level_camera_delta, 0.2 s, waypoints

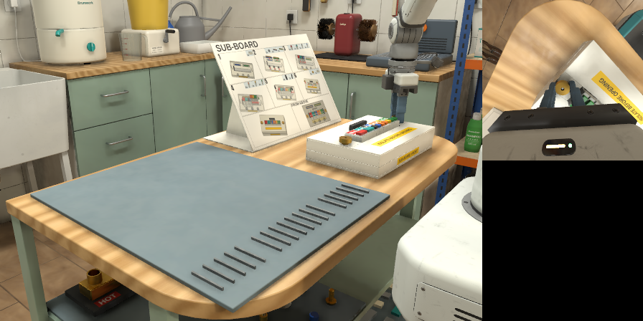R 415 302 1183, 1 100 -1, 5 -1 -100, 26. Base. Camera 373, 0 34 94, 100 1 0

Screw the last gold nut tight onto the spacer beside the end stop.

R500500501500532500474 B500500500
